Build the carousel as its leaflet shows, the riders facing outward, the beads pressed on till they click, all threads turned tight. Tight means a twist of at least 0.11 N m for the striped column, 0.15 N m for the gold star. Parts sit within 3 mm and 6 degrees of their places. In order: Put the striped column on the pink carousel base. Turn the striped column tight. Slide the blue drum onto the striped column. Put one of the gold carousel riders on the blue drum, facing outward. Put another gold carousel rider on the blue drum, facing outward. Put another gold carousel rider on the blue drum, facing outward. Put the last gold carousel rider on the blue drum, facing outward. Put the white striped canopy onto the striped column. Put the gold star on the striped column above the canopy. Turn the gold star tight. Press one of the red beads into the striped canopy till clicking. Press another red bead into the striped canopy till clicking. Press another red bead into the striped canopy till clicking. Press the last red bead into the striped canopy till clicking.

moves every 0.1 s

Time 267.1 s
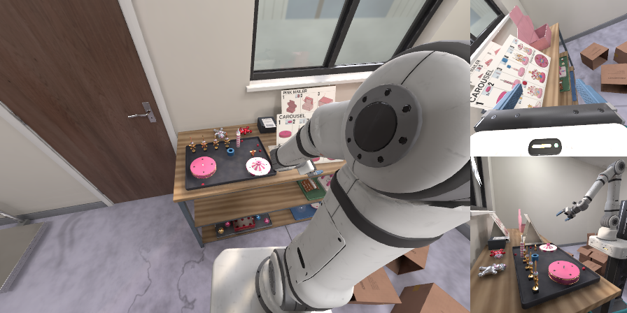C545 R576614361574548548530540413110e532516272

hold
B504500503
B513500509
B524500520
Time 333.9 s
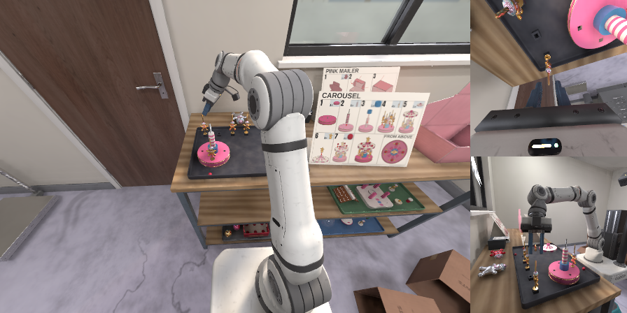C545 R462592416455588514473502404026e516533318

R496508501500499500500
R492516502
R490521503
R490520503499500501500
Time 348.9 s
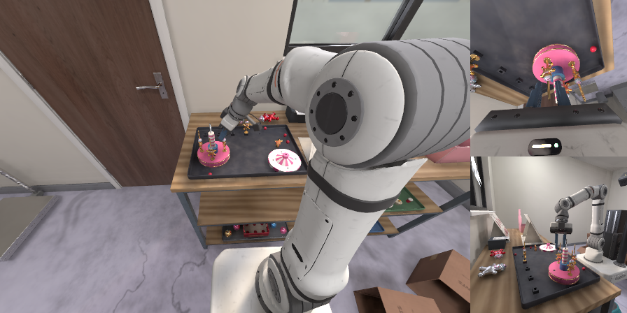C545 R484600380459589522453501412026e528517282

R505490498
R510481496500499500500
R521473498500497500500
R530472504500493500500
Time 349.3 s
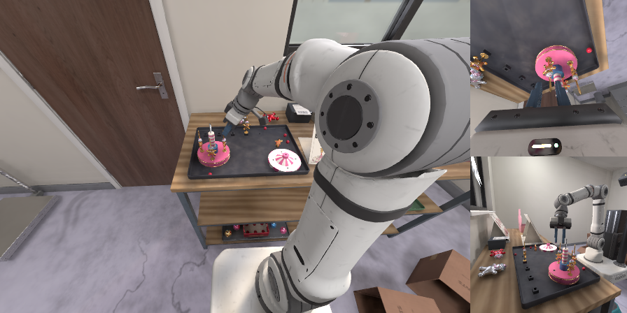C545 R490592379459589521456501410026e529517279

R537478517500489500500
R539487529500486500500
R534499542500484500500
R528505549500484500500
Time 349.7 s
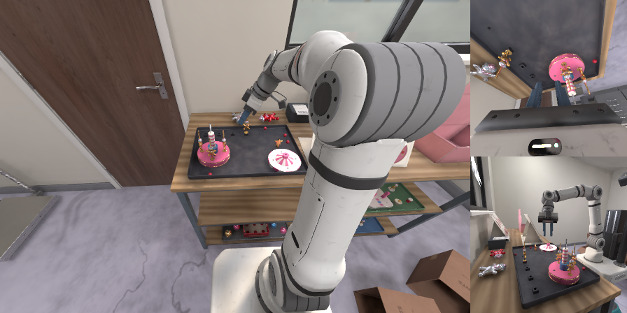C545 R504588392455589513475501403026e531519290

R523509552500484500500
R522509552500485500500
R521508548500486500500
R519507542500488501500
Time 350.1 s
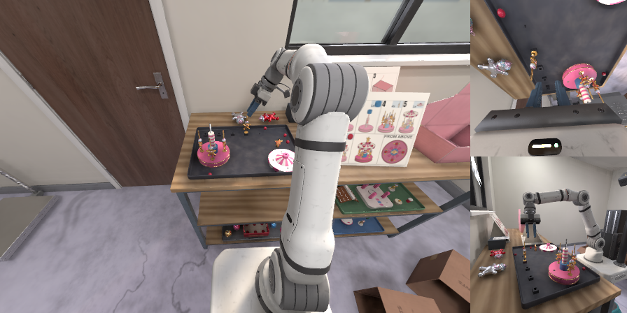C545 R513591411454589502495500400026e534530315

R514506532500491501500
R510504523501494500500
R505502512501497500500
R502500504
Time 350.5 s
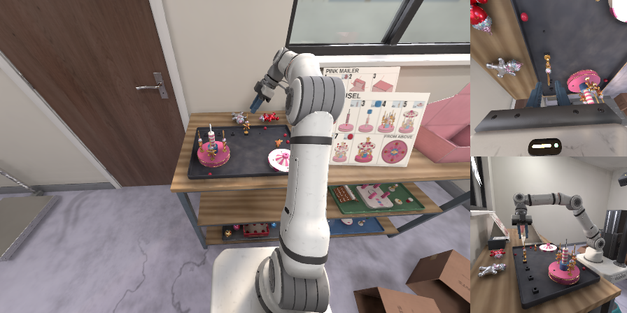C545 R517593420453588499503501400026e537538327

R500500500500500500500
hold
hold
R496507500
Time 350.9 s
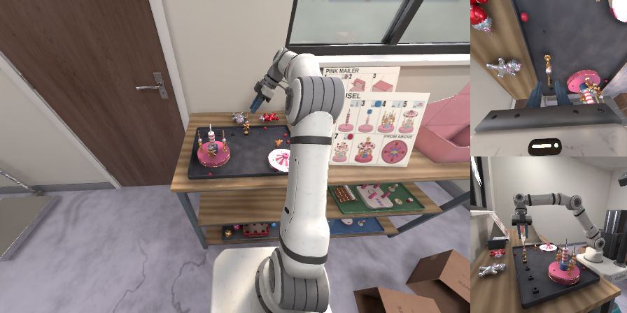C545 R517593420454589499503501400026e537539327

R492514499
R489519499
R489519499
R490517499501500500500
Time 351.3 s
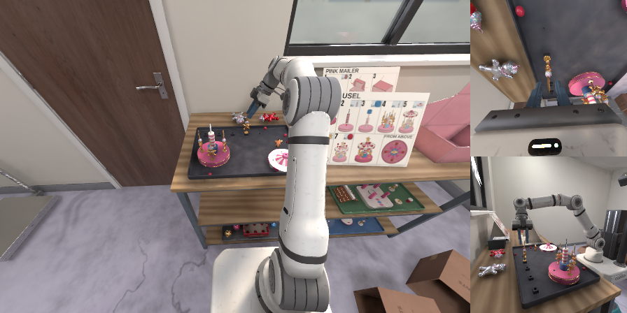C545 R513599420454589499503501400026e535539328

R492515499
R496509500
R498503500
hold
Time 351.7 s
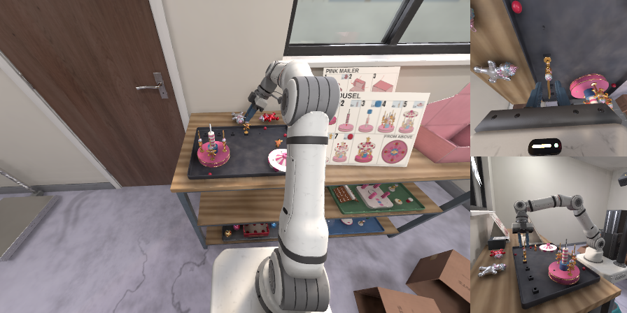C545 R511604419454589500503501400026e534539328

hold
R500500500
R500500500500500500474
hold
hold
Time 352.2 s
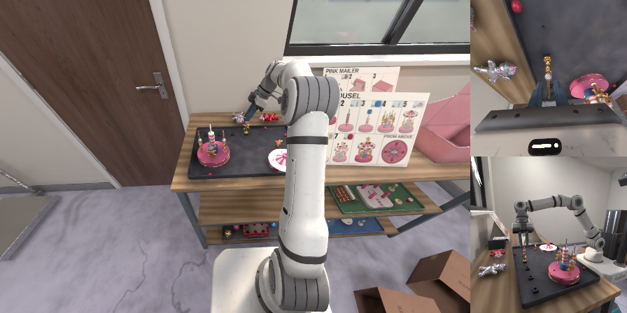C545 R511604419454589500503501400017e534539328

hold
hold
hold
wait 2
R500494500
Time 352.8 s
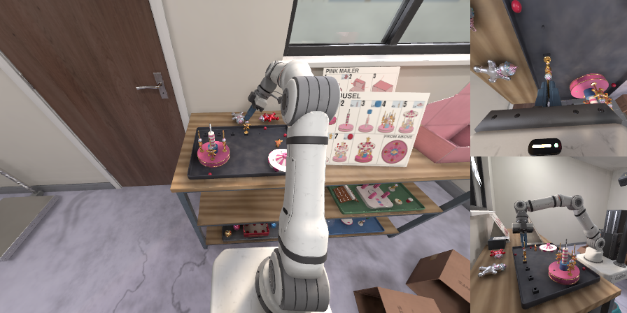C545 R511604419454589500503501400004e534538328

R500487500
R500480500500501500500
R498477499500504500500
R493478497500515500500
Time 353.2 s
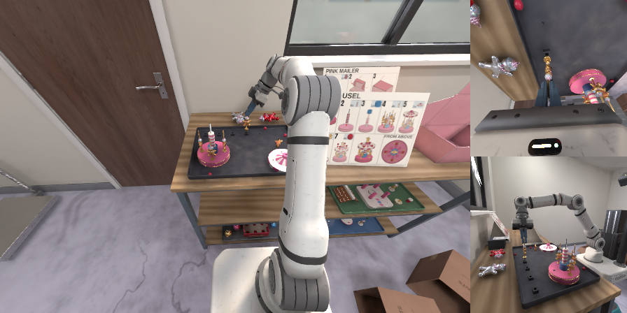C545 R511597419454589501501501400004e534537326

R487481494500527500500
R483488492500537500500
R481496491500543500500
R481500491500545500500
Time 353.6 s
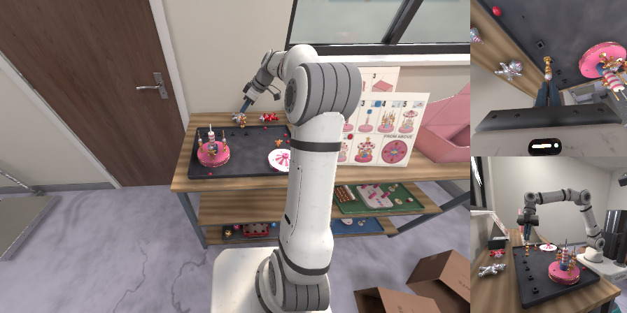C545 R504592417458588521456501410004e531528312

R481500489500545500500
R483499490500544500500
R484500490500543500500
R485500490500541500500
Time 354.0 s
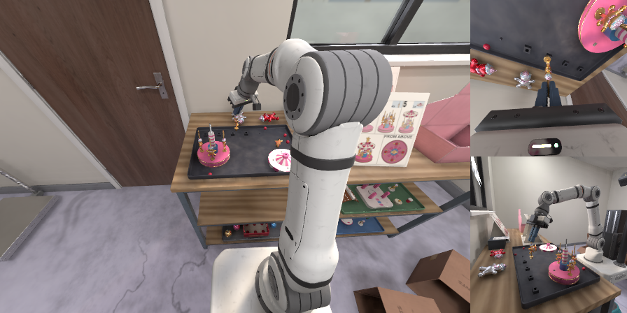C545 R497592413478588542412501452004e526522298

R485500489500540500500
R485500488500541500500
R485500487500542501500
R485500487500543501500
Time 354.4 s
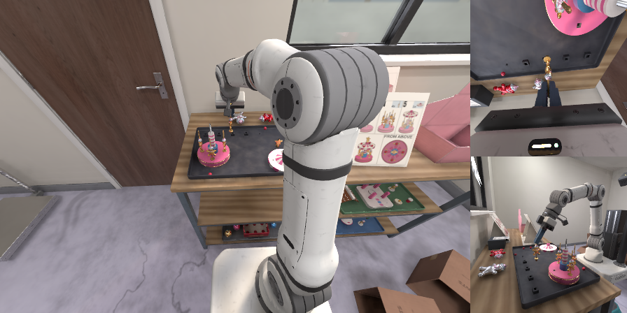C545 R491592408503588548400500506004e520521295

R485500486500544500500
R484501485500545500500
R483501483500546500500
R483500482500546500500
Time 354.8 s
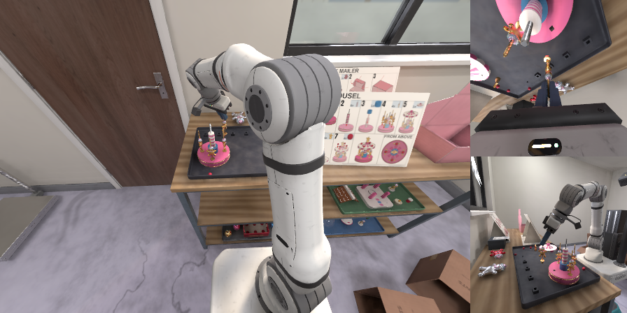C545 R484592402529588538422499563004e512525300

R482500482500546500500
R481501482500546500500
R481501482500544500500
R484503484500537500500
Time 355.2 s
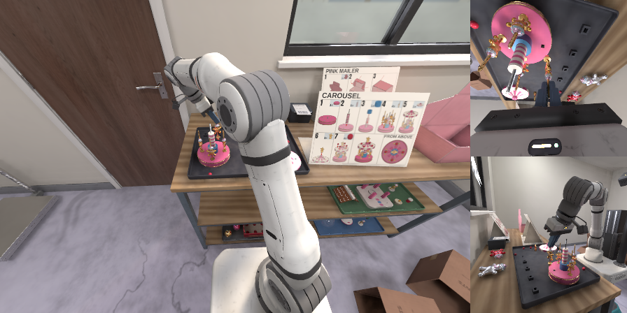C545 R477592395545588513475498597004e501532310

R489508489500525500500
R494510494500514500500
R498507498
hold
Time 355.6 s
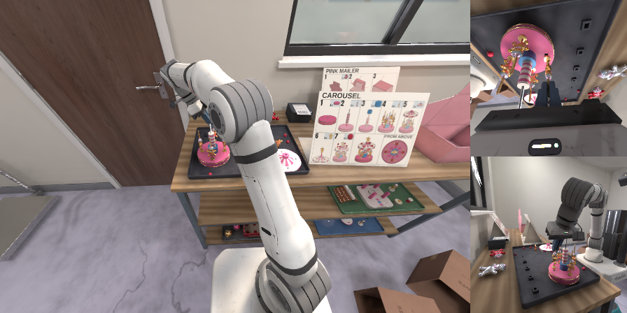C545 R473595392547588502499498600004e498536314

hold
R500500500
hold
R499500499
R497500499
hold
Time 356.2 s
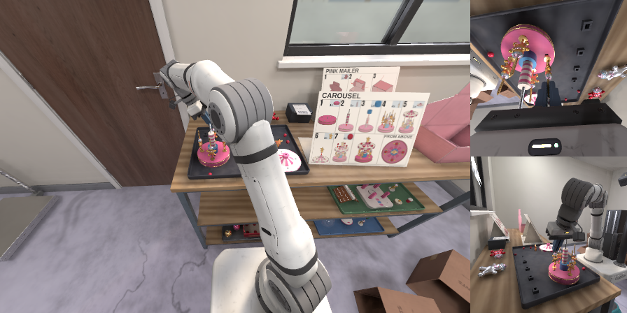C545 R473596392547588502499498600004e498536314

R499500499
hold
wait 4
R500500500
R500501500
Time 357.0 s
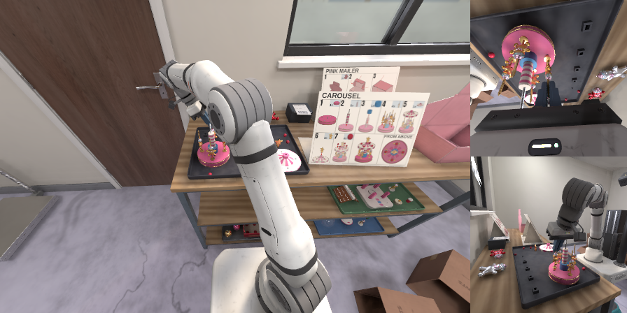C545 R473596391547588502499498600004e498536314

R500503500
R500504500
R500504500
R500503500
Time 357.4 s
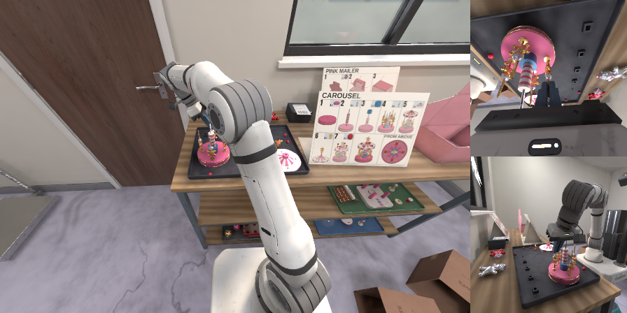C545 R473597392547588502499498600004e497536314

R500502500
hold
hold
R500504500
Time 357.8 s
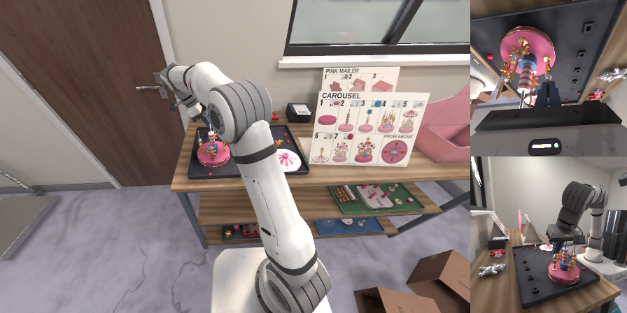C545 R473598392547588502499498600004e497536314

R500507499
hold
R500501500
hold
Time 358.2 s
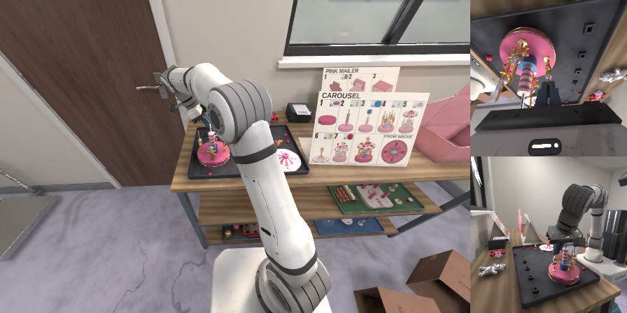C545 R473599392547588502499498600004e497536314

hold
R500501500500500500522
hold
hold
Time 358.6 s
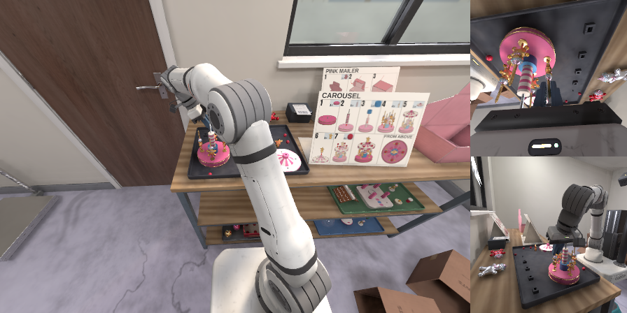C545 R473600391547588502499498600012e497536314

hold
hold
hold
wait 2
R495490500500500500504
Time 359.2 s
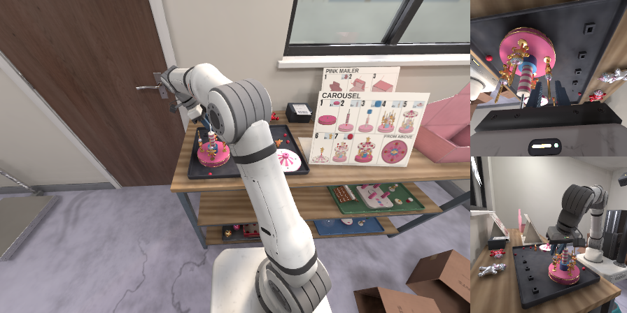C545 R473600391547588502499498600026e497536314

R491479500500499500500
R497473500500495500500
R511475501500490501500
R531480502500482501500
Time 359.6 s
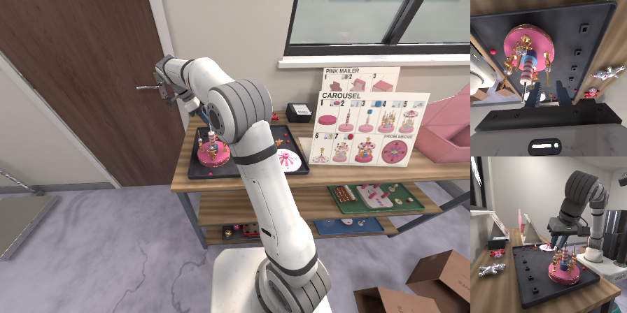C545 R472591392546589505492498600030e498535312

R546486501500476501500
R556494496500471501500
R558501490499469501500
R557509484499468501500
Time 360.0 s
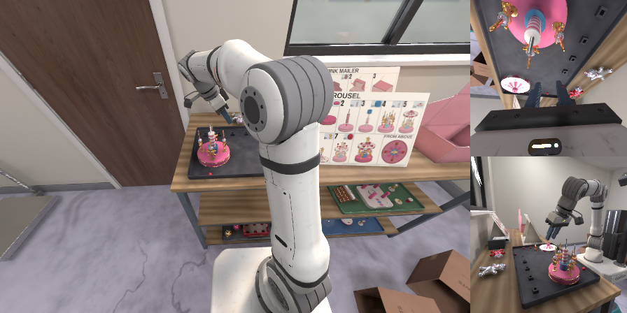C545 R493588390540589522456498590030e513523297

R555515480499469500500
R553518478500470500500
R552519477499470500500
R552519476499470501500
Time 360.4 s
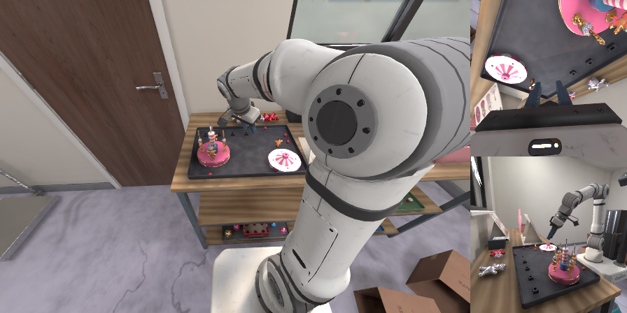C545 R514594382528589536422499563030e527517277

R552519476499470501500
R550519476499471500500
R548518477499472499500
R545517478499473499500
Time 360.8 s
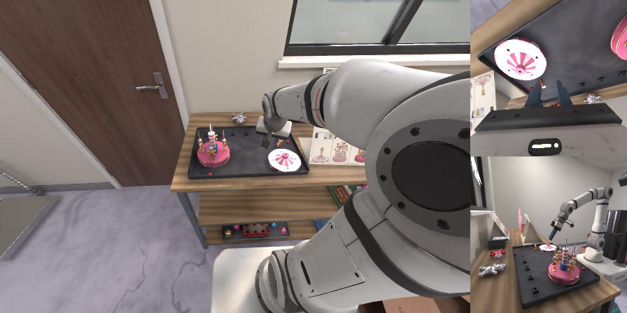C545 R535602372511590543404499527030e532516261

R542516480499474499500
R534514484499479499500
R525510488499485499500
R514505493499492499500
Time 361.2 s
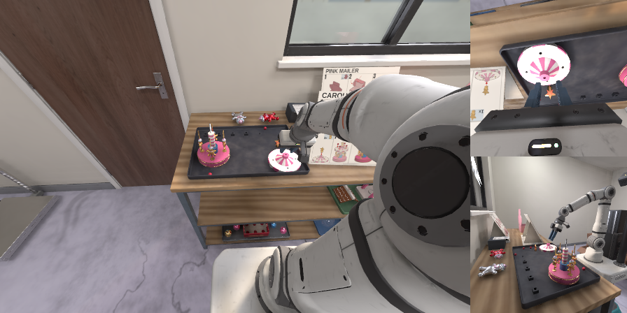C545 R549608365499590544400500498030e530516258

hold
hold
hold
R500500500500499500500
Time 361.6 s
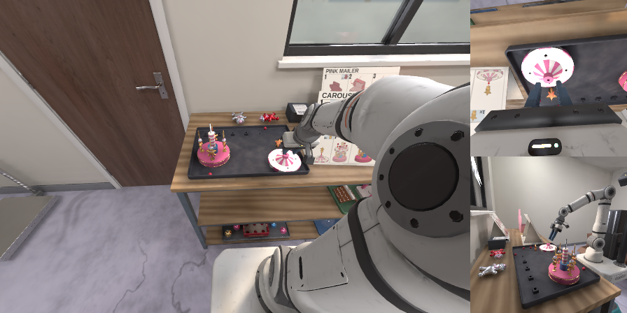C545 R551608365499590543400501496030e530516258

hold
R500500500500500500500
R500502501500500500510
R500509504
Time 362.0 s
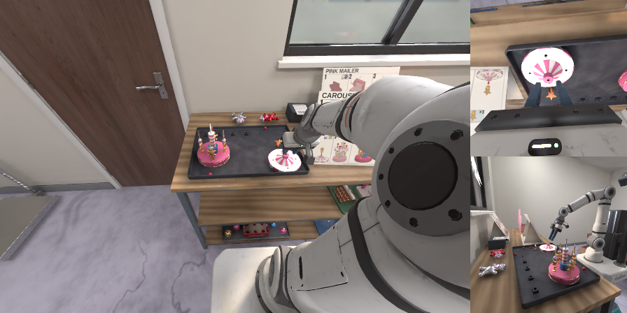C545 R551609365499590543400501495030e530516258

R501515507
R500518508
R500517508
R500516507
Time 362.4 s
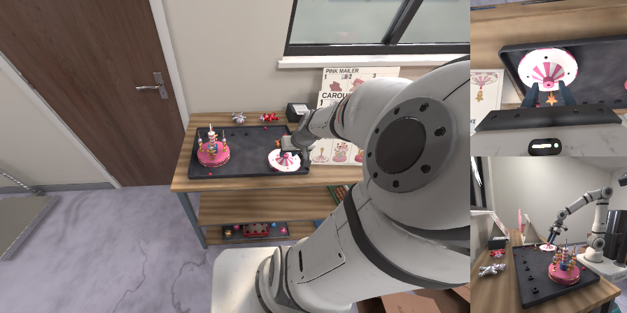C545 R551615368498590543400501495040e532516265

R500513506
hold
hold
hold
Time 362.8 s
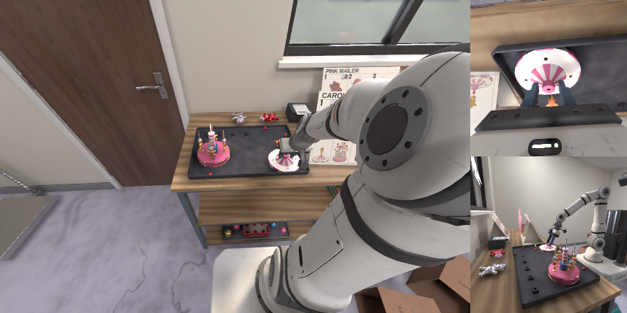C545 R551618369498590543400501495040e533516268

R500500500500500500474
hold
hold
hold
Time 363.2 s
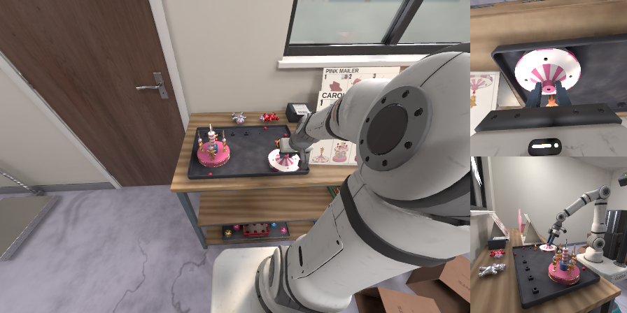C545 R551618369498590543400501495026e533516268

hold
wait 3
R500494500
R500487500
R500480500
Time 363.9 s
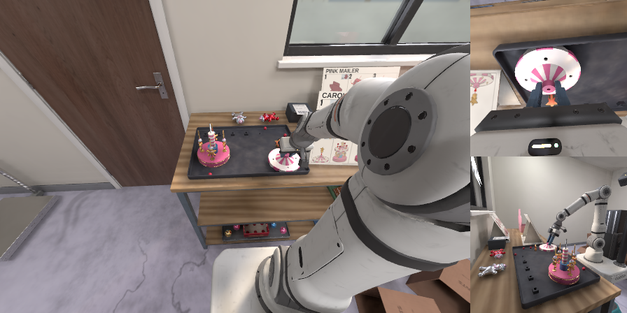C545 R551616369498590543400501495025e532516266

R497475501
R487468502
R475462503500501500500
R462460505
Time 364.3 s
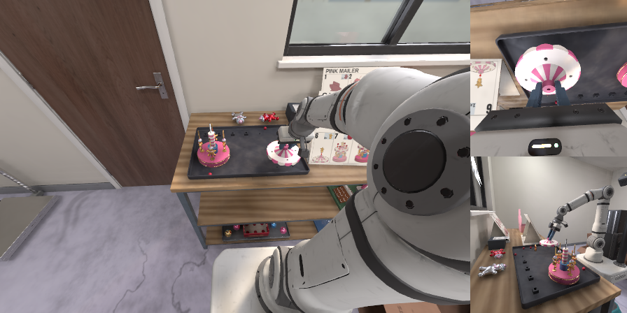C545 R546604370499590543400501495025e531516260

R453462506
R449463507
R448463507500500501500
R448463507500501501500
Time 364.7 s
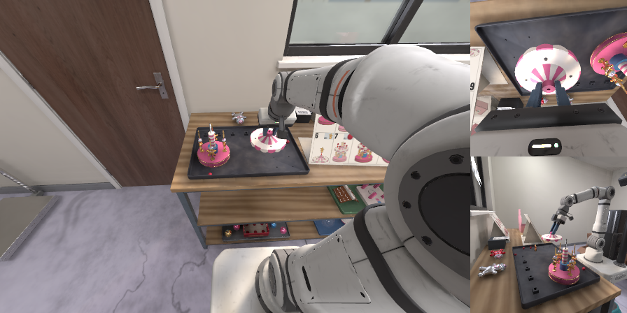C545 R526589373499590543400501496025e532516257

R448463507
R448463507
R448463507
R446467507500500501500
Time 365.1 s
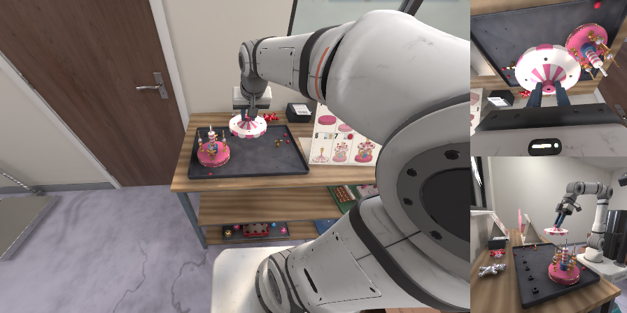C545 R505574375499590543400500497025e533516261

R444472507
R441486507500501501500
R442500508
R450514507
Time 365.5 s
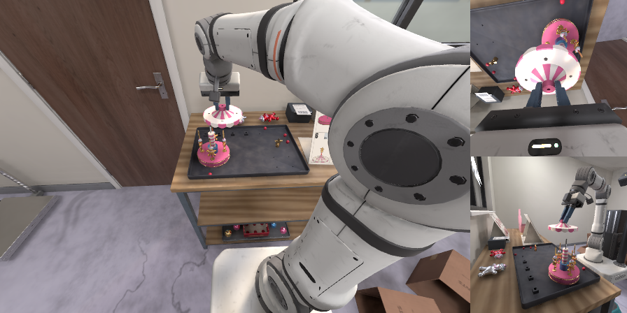C545 R482567378499590543400500499025e528516271

R462520505501500500500
R479522502
R491519500
R500512500
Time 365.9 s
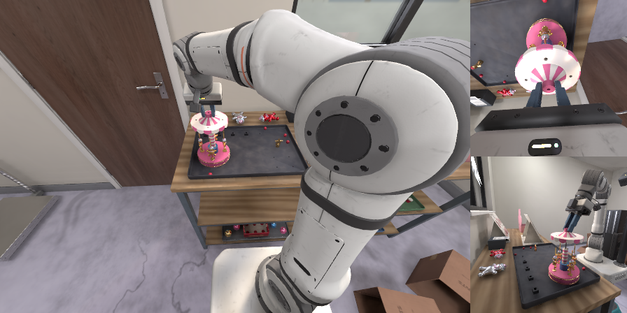C545 R472575379499590544400500499025e524517276

hold
hold
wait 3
R500501500
R500502500
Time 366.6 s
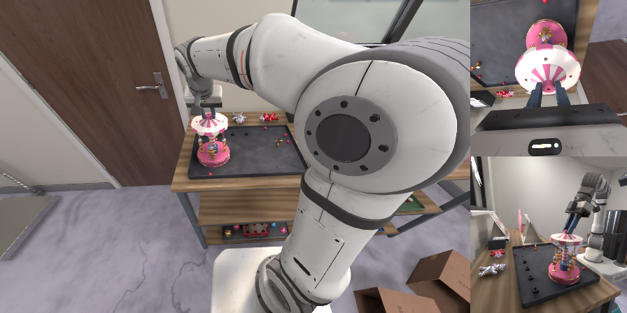C545 R472577380499590544400500499025e523517276

R500503500
R500503500
R500504500
R500504500
